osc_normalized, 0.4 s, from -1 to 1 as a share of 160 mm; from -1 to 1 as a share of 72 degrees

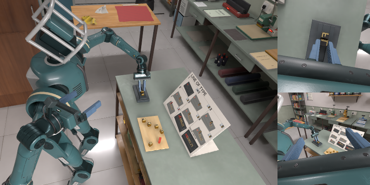R 232 -291 525, 54 84 -7, 83 -52 22, 110. L 467 267 61, 11 -42 -90, -97 -25 -1, 20. Base. Camera 388 -794 1083, 4 71 -71, 100 4 9

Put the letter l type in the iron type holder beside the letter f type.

[0.000, 0.000, 0.000, 0.000, 0.000, 0.000, -1.00, 0.001, -0.007, -0.051, 0.000, 0.000, 0.000, 1.00, 0.000, 0.000, 0.000]
